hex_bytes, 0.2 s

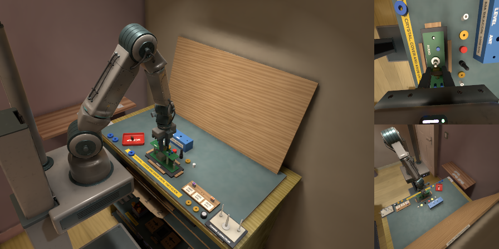R -60 767 938, 1 100 0, 72 -1 70, 25. Base. Camera 1700, 4 56 83, 100 -7 0

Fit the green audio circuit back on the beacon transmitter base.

7FF80383C800800800D0D800800800
